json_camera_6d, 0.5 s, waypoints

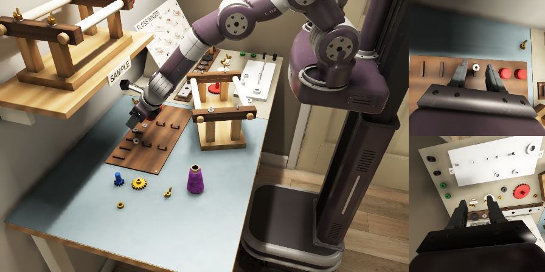R 190 -465 1382, 0 78 63, -26 61 -75, 45. L -232 -54 1083, -51 41 75, 41 -65 64, 43. Base. Camera 700, 1 -78 -63
{"right": {"position": [0.190, -0.465, 1.382], "rotation": [0.965, 0.167, -0.202, -0.262, 0.605, -0.752], "gripper": 0.045}, "left": {"position": [-0.232, -0.054, 1.083], "rotation": [-0.755, -0.635, -0.163, 0.411, -0.652, 0.638], "gripper": 0.043}, "base": [0.000, 0.000, 0.000]}

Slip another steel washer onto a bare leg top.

{"right": {"position": [0.190, -0.465, 1.382], "rotation": [0.965, 0.167, -0.202, -0.262, 0.605, -0.752], "gripper": 0.045}, "left": {"position": [-0.236, -0.055, 1.097], "rotation": [-0.697, -0.714, -0.067, 0.493, -0.545, 0.679], "gripper": 0.043}, "base": [0.000, 0.000, 0.000]}
